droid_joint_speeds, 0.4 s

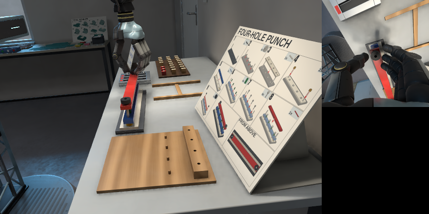R joints -40 43 -29 119 45 28 -7, 601 150 120, 1 0 -100, 96 -28 1, 37, tips 0 -31 176, 30 28 178, 0 29 178, -30 29 178. Torso joints 590. Base. Camera 768 -801 360, -7 91 -40, 100 4 -8

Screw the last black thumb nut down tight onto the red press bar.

[0.38, -0.11, 0.47, 0.01, -0.62, -0.18, -1.54, 0.76, 0.000, 0.000, 0.000, 0.000, 0.000, 0.000, 0.000, 0.000, 0.000, 0.000, 0.000, 0.000, -0.001, 0.000, 0.000, 0.000]
